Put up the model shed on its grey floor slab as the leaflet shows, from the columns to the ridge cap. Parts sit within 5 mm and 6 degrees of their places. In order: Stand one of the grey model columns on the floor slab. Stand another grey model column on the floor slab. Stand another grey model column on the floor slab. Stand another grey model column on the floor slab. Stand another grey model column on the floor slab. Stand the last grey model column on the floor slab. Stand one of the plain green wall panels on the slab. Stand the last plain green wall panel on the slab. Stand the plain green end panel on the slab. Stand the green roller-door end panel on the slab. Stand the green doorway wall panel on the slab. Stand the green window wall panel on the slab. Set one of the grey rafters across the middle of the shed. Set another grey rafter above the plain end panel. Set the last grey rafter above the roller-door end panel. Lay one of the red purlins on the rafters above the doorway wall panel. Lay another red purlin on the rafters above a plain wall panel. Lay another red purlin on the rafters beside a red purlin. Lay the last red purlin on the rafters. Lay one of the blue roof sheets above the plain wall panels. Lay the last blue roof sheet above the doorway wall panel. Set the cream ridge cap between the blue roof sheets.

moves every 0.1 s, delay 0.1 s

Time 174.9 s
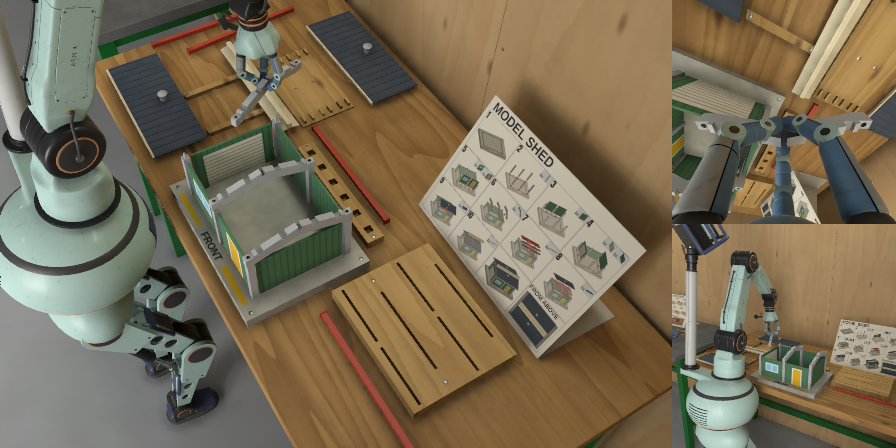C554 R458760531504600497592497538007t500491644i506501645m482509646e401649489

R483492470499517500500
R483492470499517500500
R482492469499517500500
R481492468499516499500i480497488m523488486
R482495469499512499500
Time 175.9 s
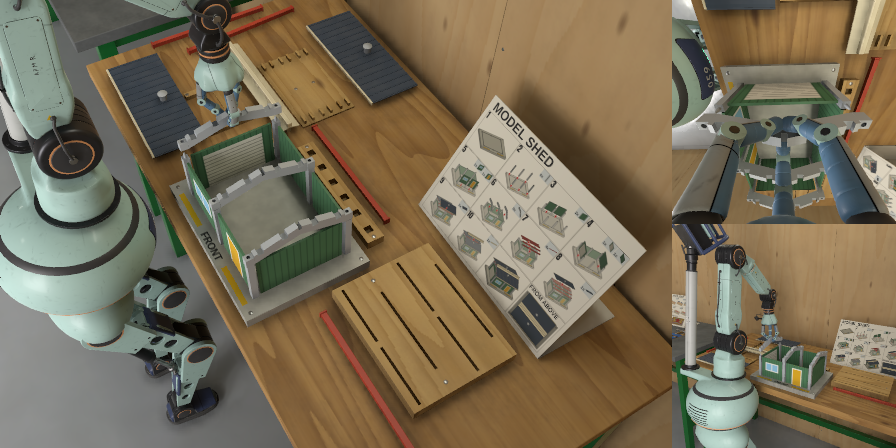C554 R443757503504600495600496498007t500491644i506501645m482509646e379643473

hold
hold
hold
Ri480498488
hold
hold
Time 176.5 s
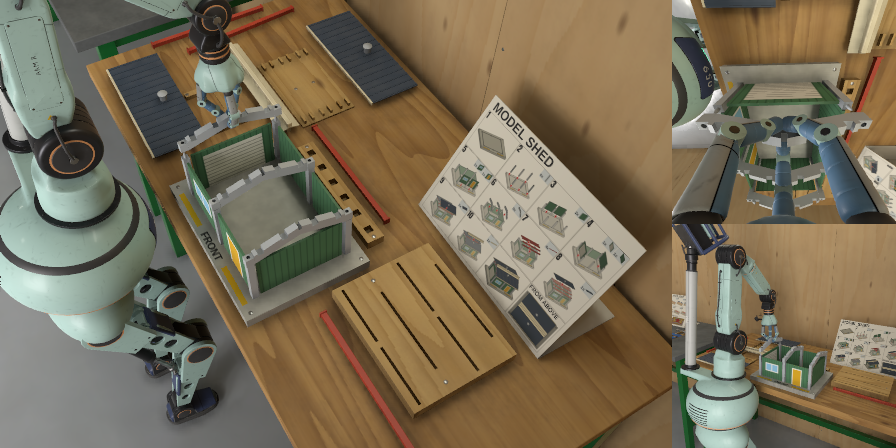C554 R443757503504600494600496498007t500491644i506501645m482509646e380643473

R499501501500499500500t500511493i481491486m522488487
R498503502500497500500
R498503501
R499502500
R500503500
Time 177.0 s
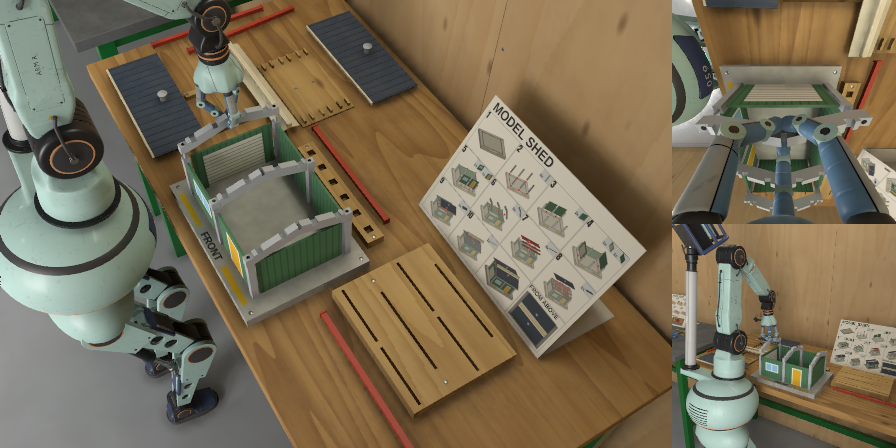C554 R442758504504600494600496500007t500491644i506501645m482509646e380643473

R500504500
R500506500
R500507500
R500505500
hold
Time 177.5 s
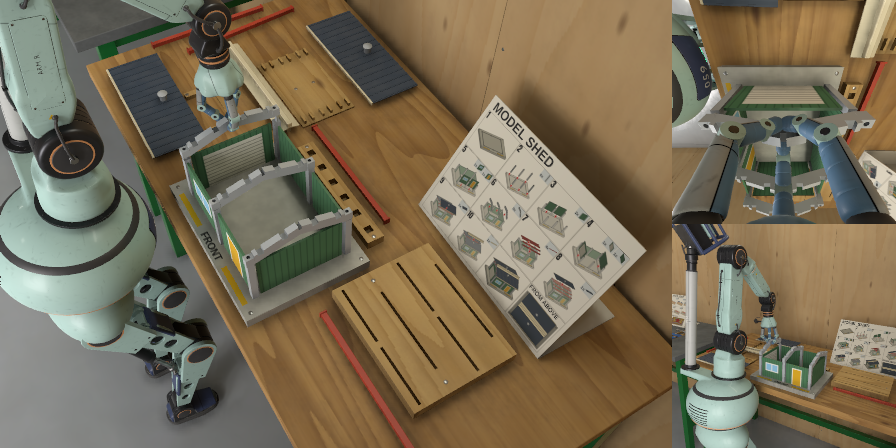C554 R442761504504600494600496500007t500491644i506501645m482509646e382644474

hold
hold
hold
R500495500i480493487
R500490500
R499491500
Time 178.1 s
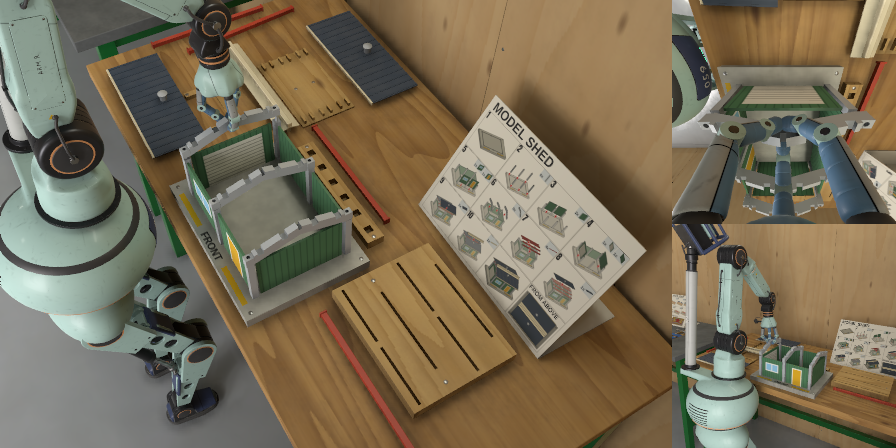C554 R442760504504600494600496500007t500491644i506501645m482509646e381644474

R500494500
hold
hold
hold
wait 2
R500501500499502500500
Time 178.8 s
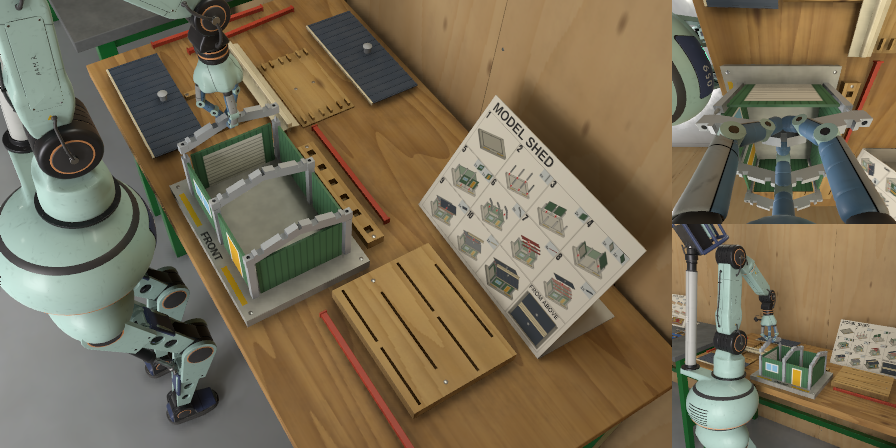C554 R442758504504600494600496500007t500491644i506501645m482509646e380643473

R500502500499503500500
R500503500500502500500
R500502499500501500500i480494486
R500501499
hold
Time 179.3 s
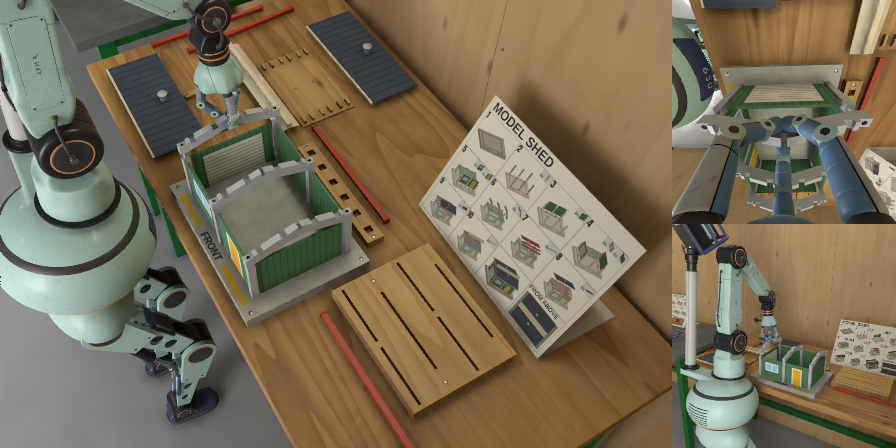C554 R442759504504600493600496497007t500491644i506501645m482509646e381643474

Ri480494487
Rm522487487
hold
hold
R500502500m522488487
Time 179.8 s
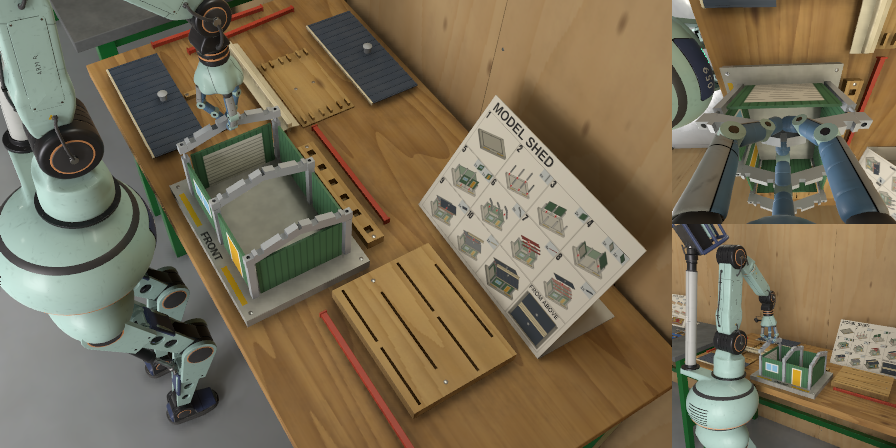C554 R442759503504600493600496497007t500491644i506501645m482509646e381643474

R500504501
R500505501
R500506500
hold
hold
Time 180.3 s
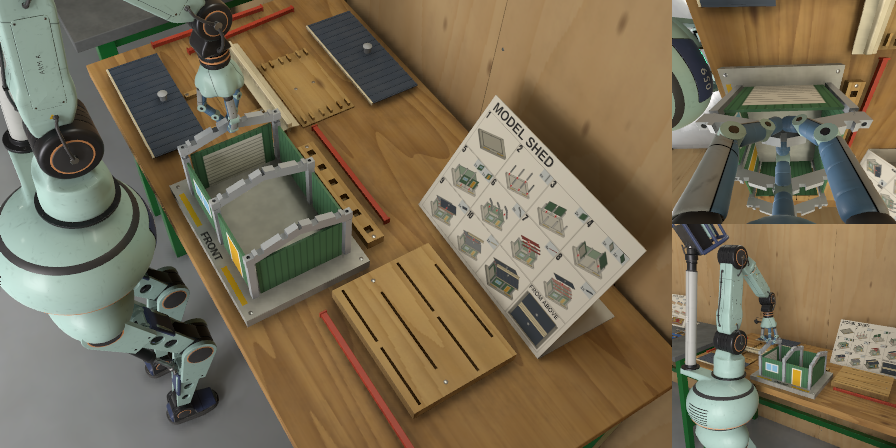C554 R442762504504600493600496497007t500491644i506501645m482509646e382644475

R499500500
hold
R500500500
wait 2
R500503500
R500507500t500509496i485495491m517491491
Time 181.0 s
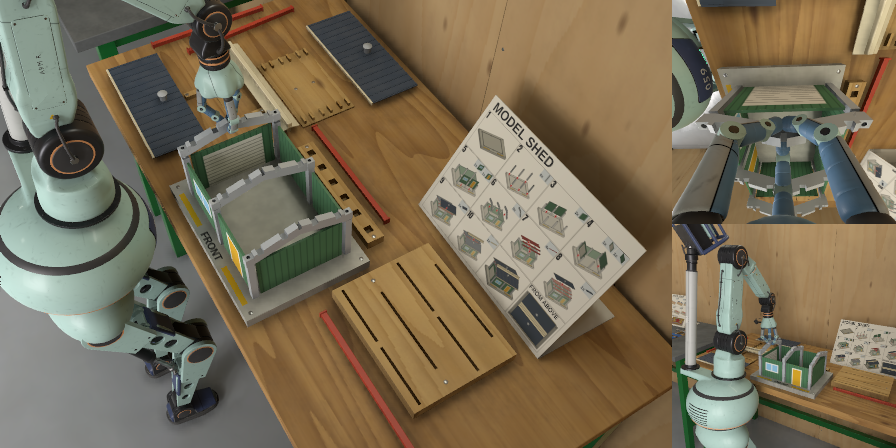C554 R442762504504600493600496497007t500491644i506501645m482509646e382644475

R500506500t500503498i495499497m506497497
Rt500499500i501501500m499500500
Rt500497500i503502500m498501500
Rt500495500i504502500m496502500
Rt500493501i512508501m496503500
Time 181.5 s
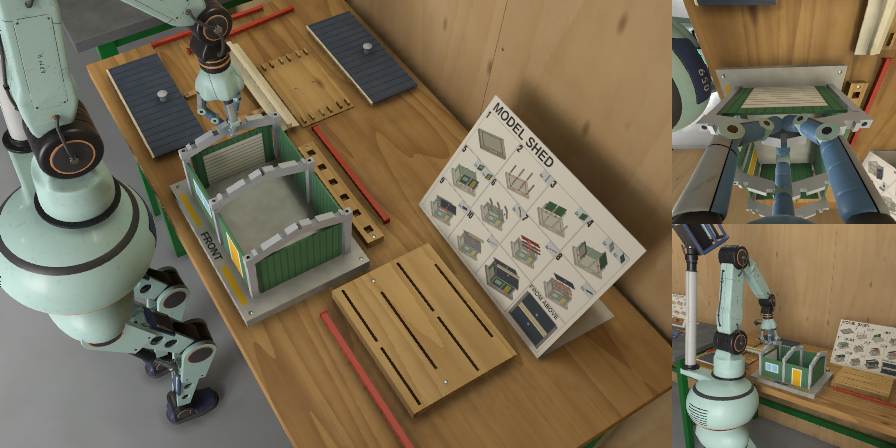C554 R442764504504600493600496497012t500489644i508502645m480510647e384644475

Rt500493502i511508501m497503500
Rt500494502i507506501m501501500
R500498500t500491501i507506501m499502500
R500489500t500491501i507505501m498501500
R500480501t500496500i503502500m501500500
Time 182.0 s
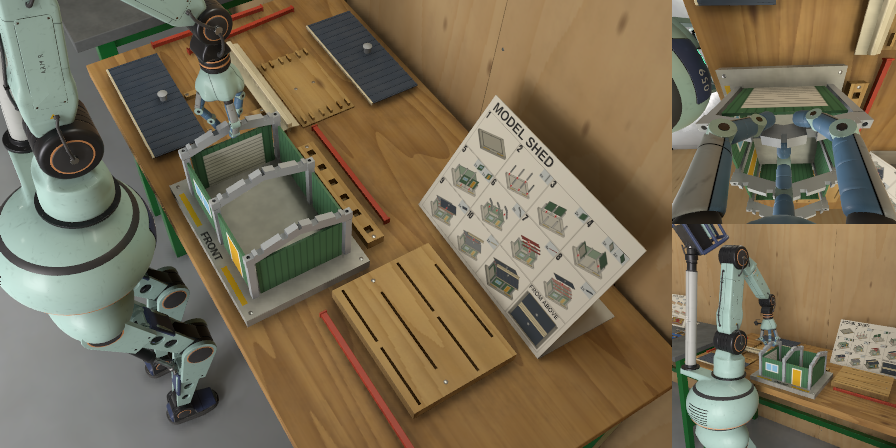C554 R442763504504600493600496497031t500478646i519510646m477513647e384644475

R498479505
R496484512t500498500i502501500m499501500
R493494525m498501500
R489504536
R487511545i501501500
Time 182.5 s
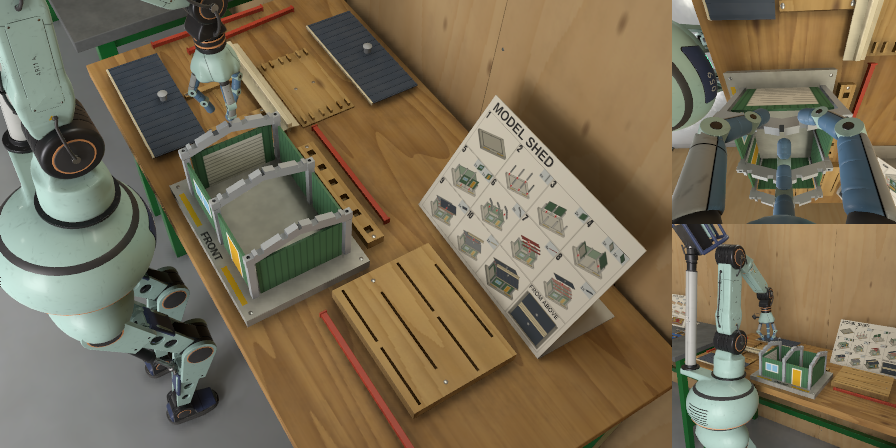C554 R440755509504600493600496497040t500472647i524514647m476514647e380643473

R485514549t500501500i499500500m501499500
R484516551t500505499i493496498m507496498
R483516552502500501500t500502500i498499500m502499500
R484516551t500506498i492496497m507496497
R484516551t500499501i501501501m498501501
